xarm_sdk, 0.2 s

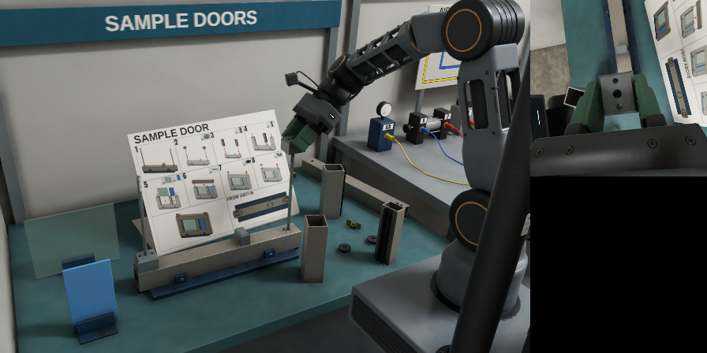R 474 150 1052, 2 68 -73, 100 -3 0, 37. Base. Camera -373 703 1453, 78 -44 -44, -48 -88 3
arm.set_servo_cartesian([473.7, 149.6, 1052.2, -179.8, -42.9, 88.4])
arm.set_gripper_position(334)
base.move(0.0, 0.0, 0.0)

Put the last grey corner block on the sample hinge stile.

arm.set_servo_cartesian([473.9, 149.9, 1052.9, -179.8, -42.9, 88.8])
arm.set_gripper_position(186)
